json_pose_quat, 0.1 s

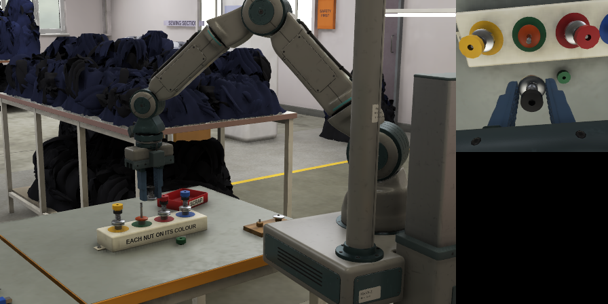R 450 371 949, 0 -1 -100, 18 -98 1, 30. Base. Camera -987 896 1373, 87 -45 -21, -46 -89 0
{"arm": {"position": [0.450, 0.371, 0.949], "rotation": [0.004, 0.996, 0.091, 0.000], "gripper": 0.030}, "base": [0.000, 0.000, 0.000]}

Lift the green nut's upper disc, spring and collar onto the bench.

{"arm": {"position": [0.424, 0.366, 0.932], "rotation": [0.004, 0.996, 0.091, -0.002], "gripper": 0.000}}
